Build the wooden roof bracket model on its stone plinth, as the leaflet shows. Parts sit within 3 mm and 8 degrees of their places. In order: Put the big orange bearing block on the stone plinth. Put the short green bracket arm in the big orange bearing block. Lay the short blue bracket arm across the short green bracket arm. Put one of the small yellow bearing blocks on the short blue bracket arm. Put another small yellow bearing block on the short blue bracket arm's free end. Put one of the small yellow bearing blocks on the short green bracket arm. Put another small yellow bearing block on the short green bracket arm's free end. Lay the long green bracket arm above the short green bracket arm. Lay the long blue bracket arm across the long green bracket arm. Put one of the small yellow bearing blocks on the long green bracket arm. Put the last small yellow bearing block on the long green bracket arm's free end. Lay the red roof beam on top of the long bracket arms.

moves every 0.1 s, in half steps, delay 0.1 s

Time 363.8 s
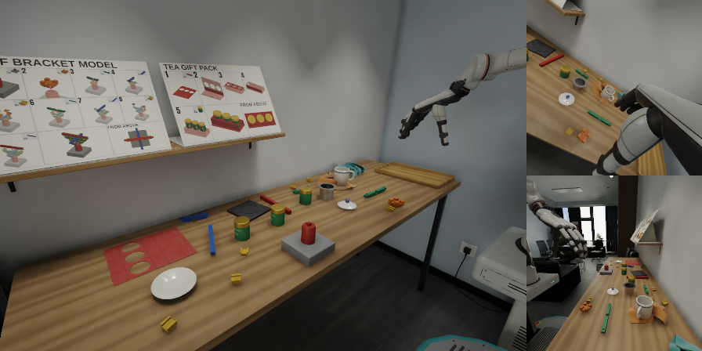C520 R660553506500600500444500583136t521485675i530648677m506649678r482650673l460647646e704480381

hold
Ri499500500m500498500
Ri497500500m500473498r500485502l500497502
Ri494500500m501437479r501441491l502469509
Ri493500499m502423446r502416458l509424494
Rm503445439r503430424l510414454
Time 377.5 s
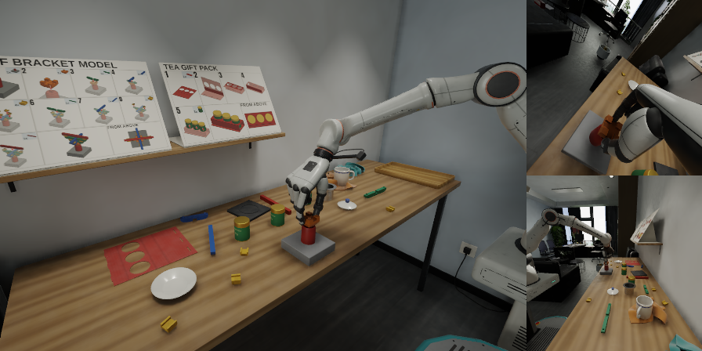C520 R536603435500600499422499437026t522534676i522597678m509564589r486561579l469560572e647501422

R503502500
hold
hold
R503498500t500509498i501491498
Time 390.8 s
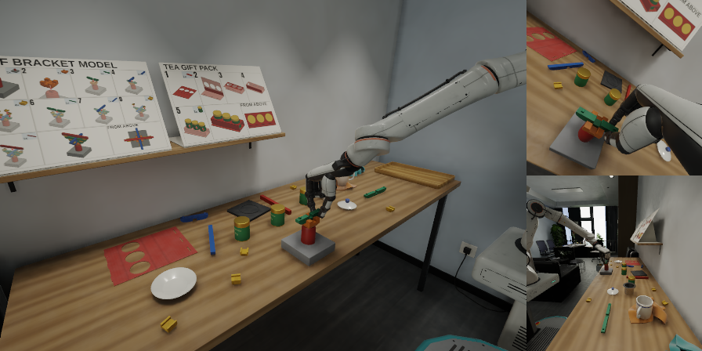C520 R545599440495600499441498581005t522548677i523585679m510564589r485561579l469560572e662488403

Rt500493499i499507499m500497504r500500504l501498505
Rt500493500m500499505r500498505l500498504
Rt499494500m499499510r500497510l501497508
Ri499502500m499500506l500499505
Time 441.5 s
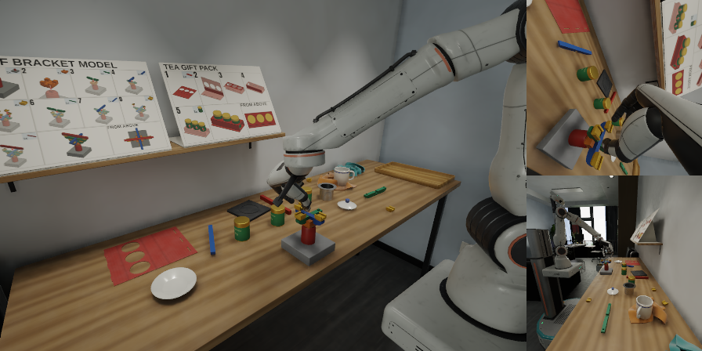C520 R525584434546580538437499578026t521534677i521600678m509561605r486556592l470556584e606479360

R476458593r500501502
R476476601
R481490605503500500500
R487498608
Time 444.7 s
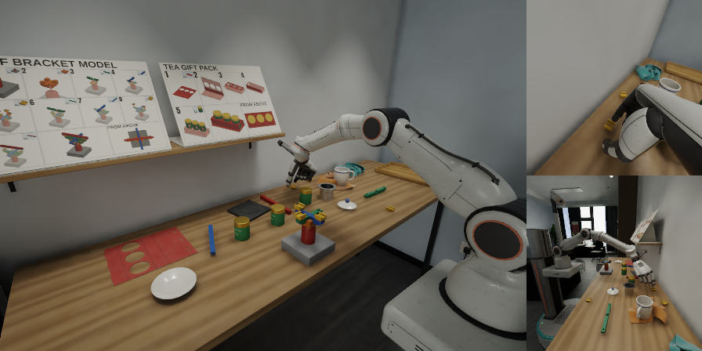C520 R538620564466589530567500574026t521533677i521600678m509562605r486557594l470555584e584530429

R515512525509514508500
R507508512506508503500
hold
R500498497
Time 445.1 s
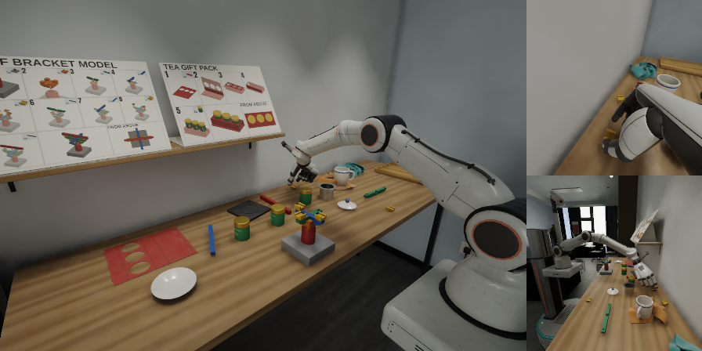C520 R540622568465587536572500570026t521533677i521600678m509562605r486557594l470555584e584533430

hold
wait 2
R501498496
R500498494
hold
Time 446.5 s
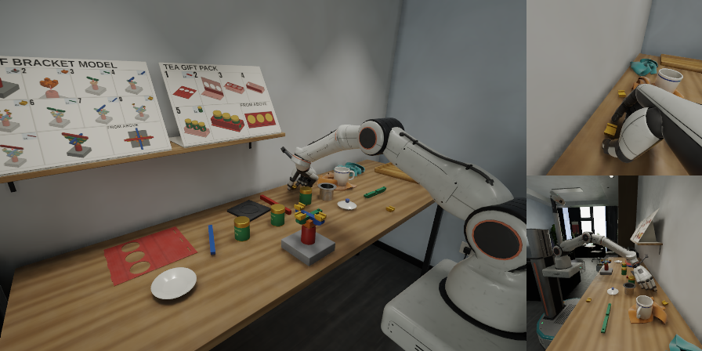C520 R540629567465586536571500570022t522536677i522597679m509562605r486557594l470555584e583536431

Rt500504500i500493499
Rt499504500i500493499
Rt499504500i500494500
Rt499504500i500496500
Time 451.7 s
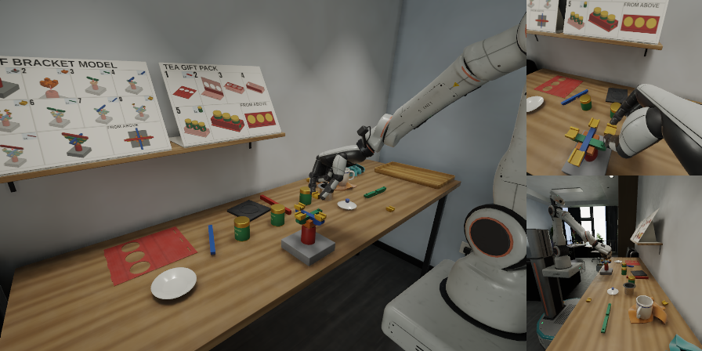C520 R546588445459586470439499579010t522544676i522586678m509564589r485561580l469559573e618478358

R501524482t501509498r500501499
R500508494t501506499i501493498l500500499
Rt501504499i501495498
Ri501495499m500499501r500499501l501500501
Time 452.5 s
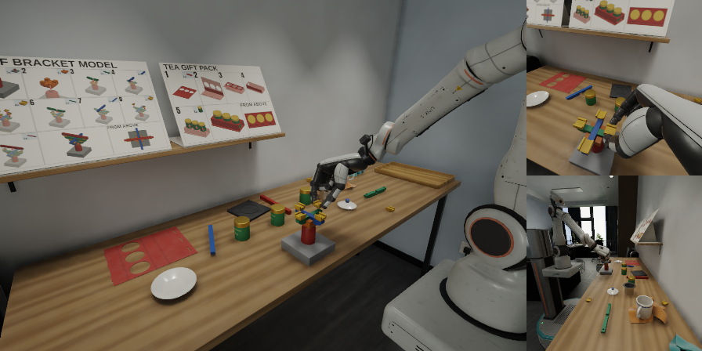C520 R546592443460587469438499578010t523543676i522586678m509563592r486560581l469558574e618478359

R500506500
R500504500
R500506500
R501506499
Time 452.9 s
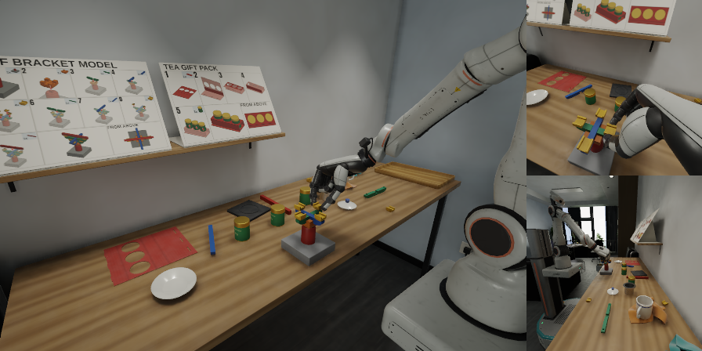C520 R546593443460587470438499578010t523543676i522586678m509563592r486560581l469558574e618479360

R501506499
R501504501
hold
hold
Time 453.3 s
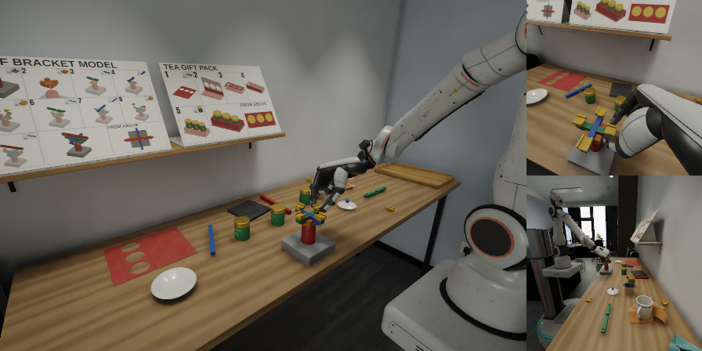C520 R546595443460587470438499578010t523543676i522586678m509563592r486560581l469558574e618479361

hold
hold
R501498499t500503499i500497499
Rt500501500i500499500
Rt500499500i500501500
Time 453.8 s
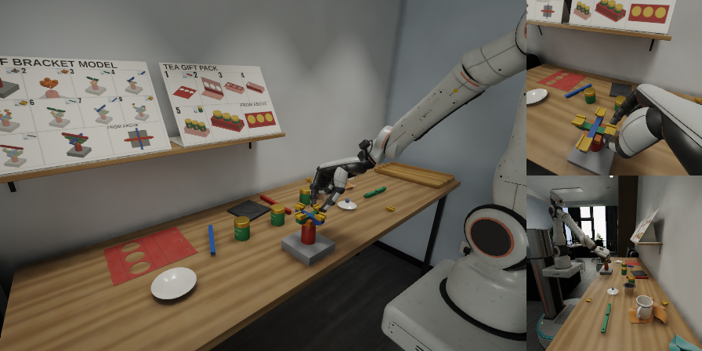C520 R546594443460587470438499578011t523543676i522586678m509563592r486560581l469558574e618479361

R500498500t500498500i500502500
Rt500498500i500502500
Rt500497500i499503500
R501498499t500493500i499509500m500500503r500499503l500499502
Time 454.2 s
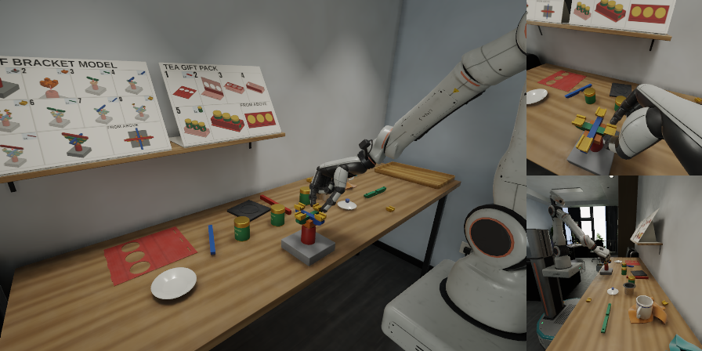C520 R546594443460587470438499578014t522541677i522589678m509563592r486560581l469558574e618479361

Rt499495500m500499507l501498505
Rt499498500m500500506r500496506
R500496500m499501505r500497506
R500482500m499501505r500498505l501500502
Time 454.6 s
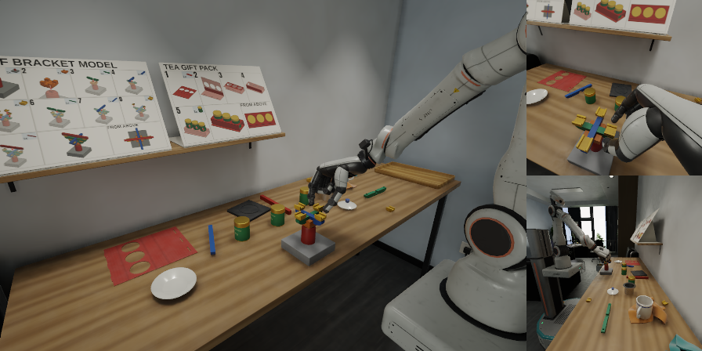C520 R546594443460587470438499578023t522536677i521598678m509562598r486557587l469556578e618479360

R506464503501500499500t500501500i500498500m499499507r500500506l501499506
R528456523504500496500t500505499i500494499m500499504r500501504l501499505
R552462546507500490500t500502500i500497500m500500503r500501503
R571474564508502488500t500504499i500496499m500500501
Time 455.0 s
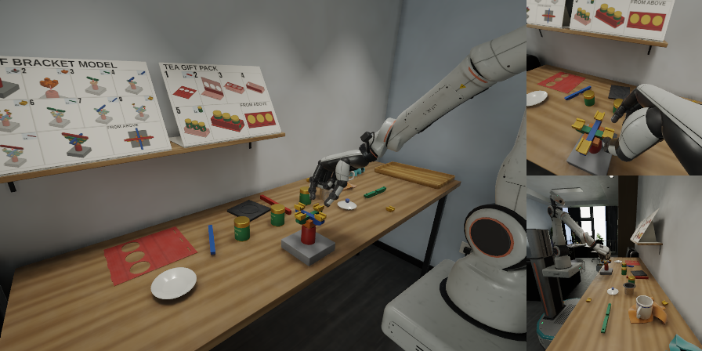C520 R548588445462588471438498578020t522537676i522596678m509562604r486557593l470555583e619478357

R577490570509502487500t500499500i499500500l500500501
R579504571509500484500
R577514570509502484500
R577524572511502485500
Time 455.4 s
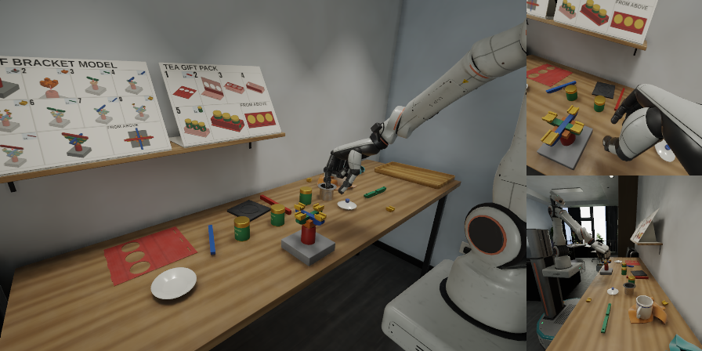C520 R566586462471593479438499579018t521539676i521594678m509562605r486557594l470555585e618479364

R576528568511502485500
R577534570511502483500
R574538567511502485500
R571544564511502485500
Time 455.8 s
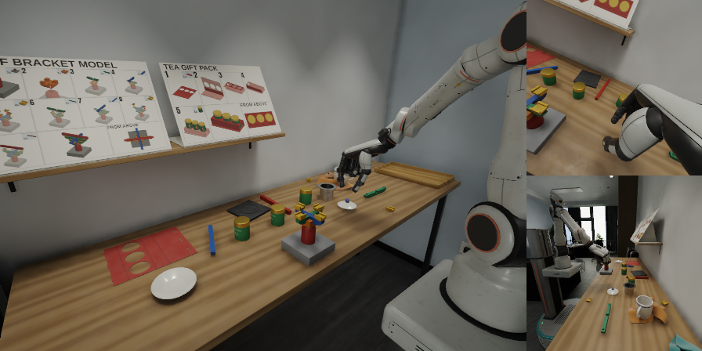C520 R584592478481597486439500579018t521538676i521594678m509562605r486557594l470555585e620481376

R570546563511502485500
R568550561511502485500
R571552564511504485500
R568552561511504485500
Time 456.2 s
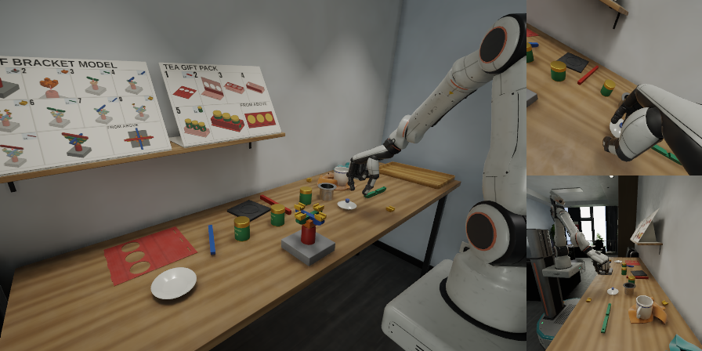C520 R599603493490599492440500580019t521538676i521594678m509562605r486557594l470555585e623485389

R563550556512502487500
R551542545511502488500
R536530531507502493500
R519514515504500496500
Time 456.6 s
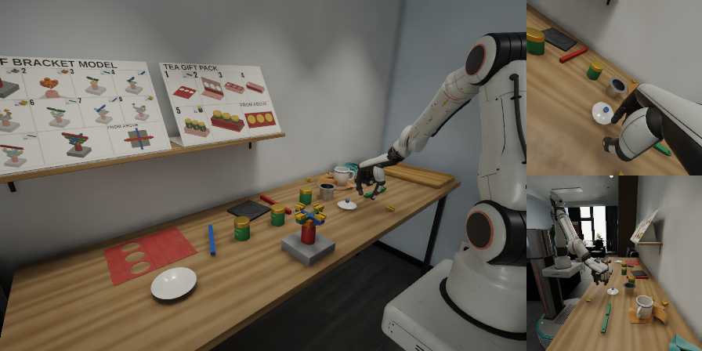C520 R611613504497600498441500581019t521538676i521594678m509562605r486557594l470555585e625489398

R506504503
hold
hold
B500499500
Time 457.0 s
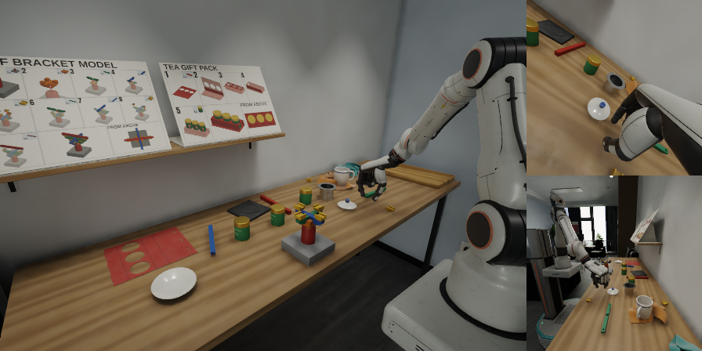C520 R614615506499600499441500581019t521538676i521594678m509562605r486557594l470555585e626490400

B503493500
B507482500
B512470500
R503500503500500500500 B517458499
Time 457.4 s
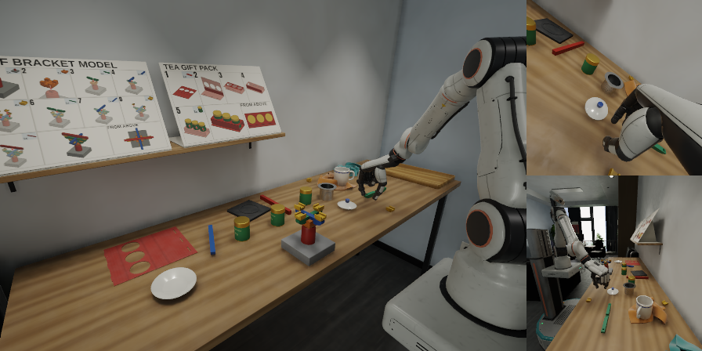C520 R616614510499600500441500581019t521538676i521594678m509562605r486557594l470555585e630490406

R503502503 B520451499
B522446499
B522443499
B521445499
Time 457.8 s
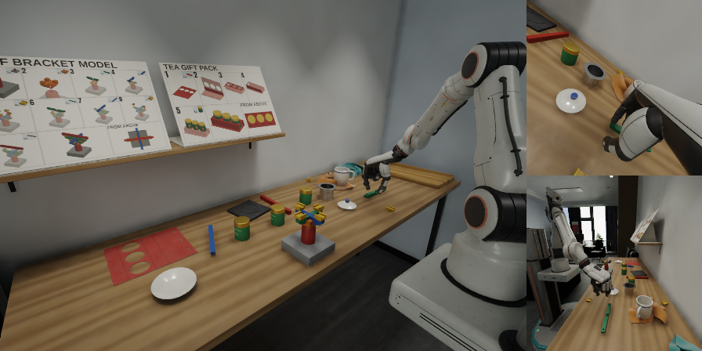C520 R631615531499600500442500581019t521538676i521594678m509562605r486557594l470555585e644490426

B520449499
B517458499
B513468500
R498496496 B508480500
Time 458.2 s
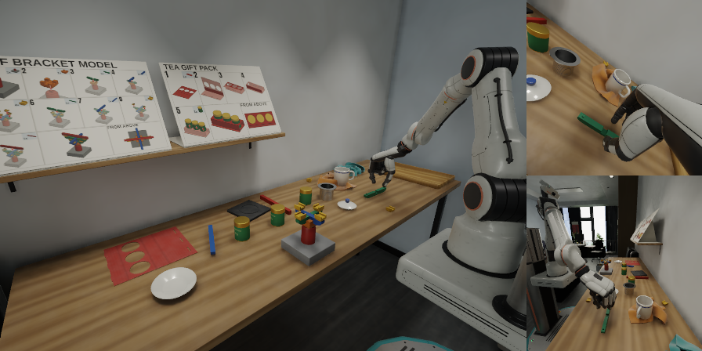C520 R644615549499600499442500581019t521538676i521594678m509562605r486557594l470555585e657490444

B503492500
hold
hold
hold
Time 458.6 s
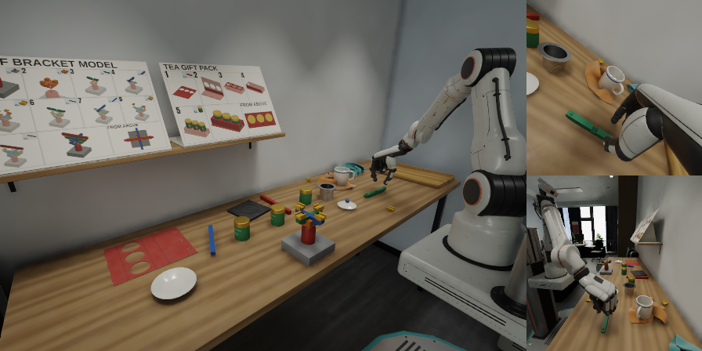C520 R646615552499600500442500581019t521538676i521594678m509562605r486557594l470555585e658490445

hold
R497508497
R494520497
R496522499
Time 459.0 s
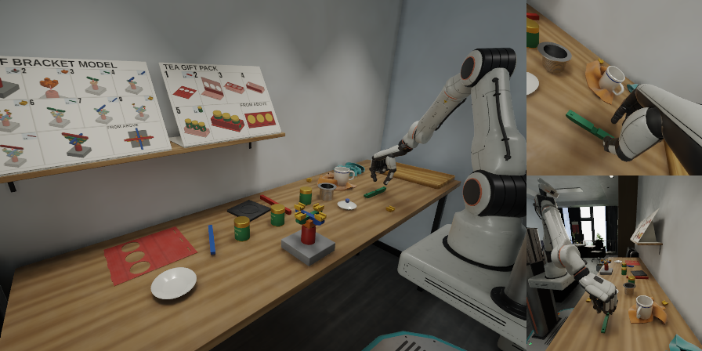C520 R646616552499600500442500581019t521538676i521594678m509562605r486557594l470555585e658491446

R496518499
hold
hold
hold
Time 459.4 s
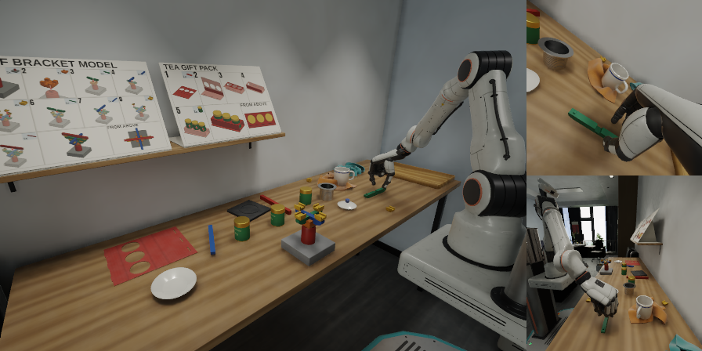C520 R645620552499600500442500581019t521538676i521594678m509562605r486557594l470555585e658491448

hold
R501516499
R501530499
R501534499
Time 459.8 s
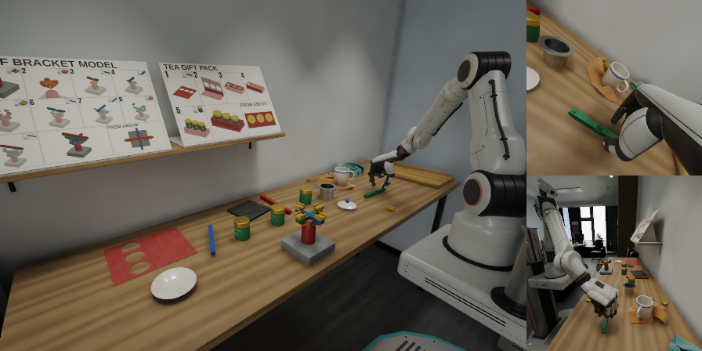C520 R645623552499600500442500581019t521538676i521594678m509562605r486557594l470555585e658493450

R501530499t500501501i500497500
R499520499t500503501i500495500
R499508499t500504500i500495500
Rt500506500i501494500
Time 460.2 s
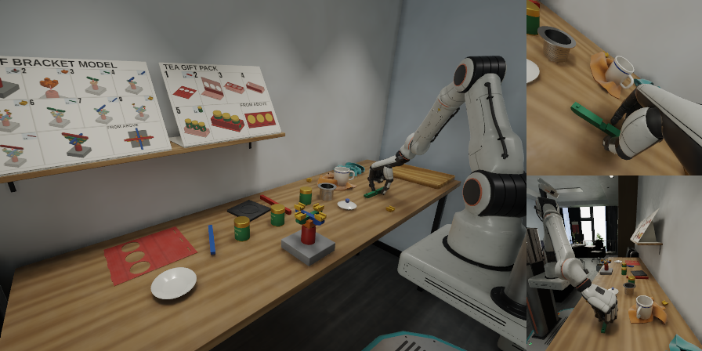C520 R645628552499600499442500581014t522541677i522591678m509561605r486557594l470555585e658495452

R501498499t500505500i501494500
Rt500504500i501494500
R500498497500498500500t500505500i500494500
Rt500505500i500495500
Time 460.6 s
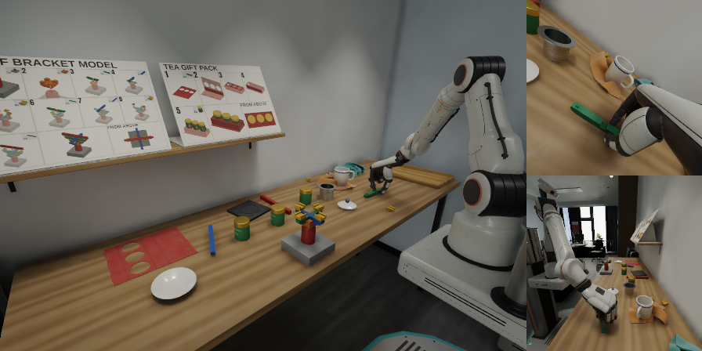C520 R645628552499600500441500581005t522546677i523584678m509562605r486557594l470555585e659495452

Rt499505500i500494500
Rt500503499i501496499
Rt501509497i502490496m500500497r500500497l501501497
R501496499t502516494i503484493m500500495r500500496l501501496
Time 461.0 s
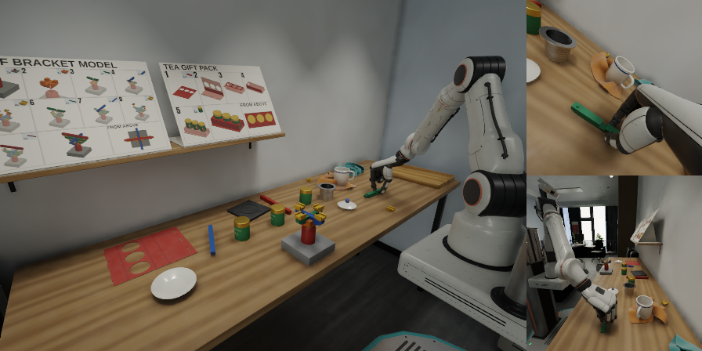C520 R645628552499600500441500581002t521548677i523581678m509562605r486557593l470555584e659495452

R501482499t502518494i503483494r500500496
R499466499m500500495r500500496l501501496
R499456499m500500496r500500496
R500458497i502483494m500500496r500501496l501501497
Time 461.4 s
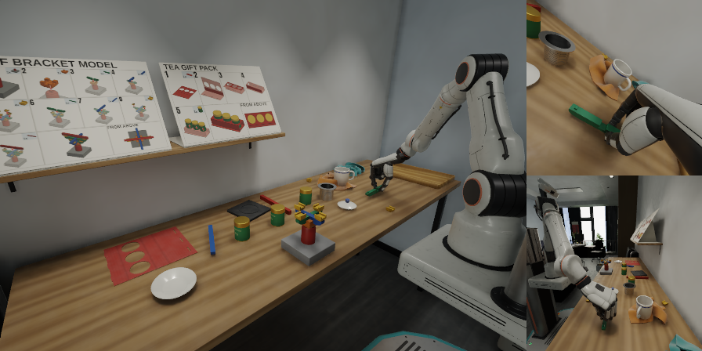C520 R645622552499600500441500581001t522549676i524581678m509562598r486557588l470557579e658492449

R501474499m500500496r500501496l500501497
Rm500500496r500501496l500501497
Rm500500496r500501496l500501497
Rm500500496r499501496l500501497
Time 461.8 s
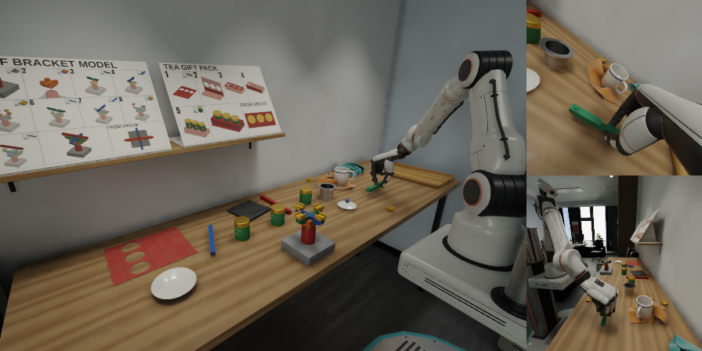C520 R645619552499600500441500581001t521549676i523580678m509562593r486559583l470558575e658492448

R497494494
R481484479m500501497r499502498l500501498
R465474462
R450464445
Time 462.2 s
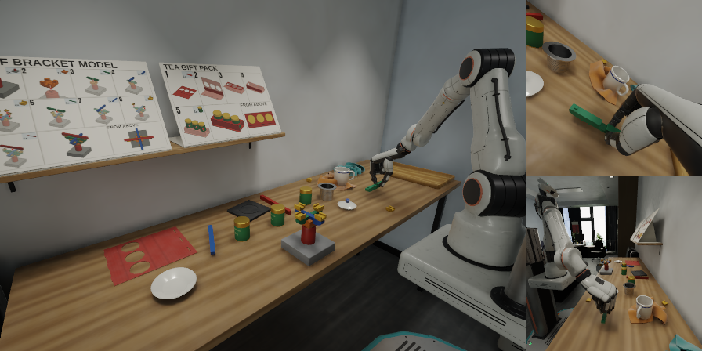C520 R641616548499600500441500581001t521549676i523580678m509563590r485560580l469560572e656489443

R440458433
R434454427
R434454427
R434456427499500501500
